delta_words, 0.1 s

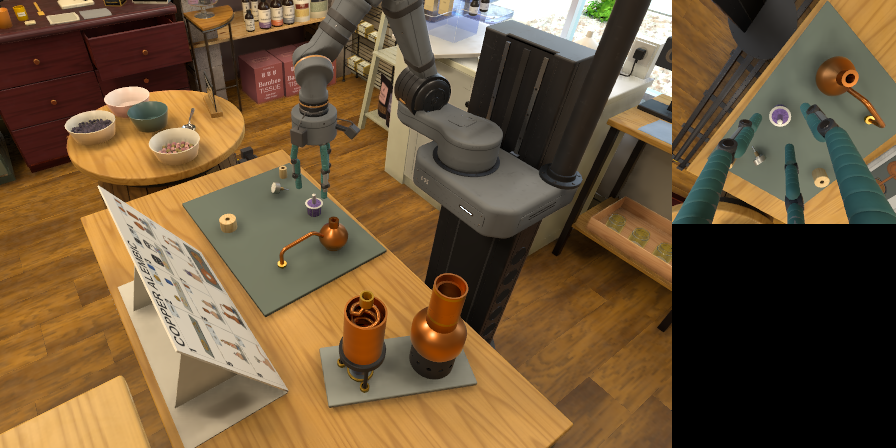R -39 690 912, 1 100 -2, 48 -2 -88, 69. Base. Camera 1641, 1 67 74, 100 -1 0

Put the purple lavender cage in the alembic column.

R left 6 down 14 away 8 tipaway 1 cw 2 B500500500
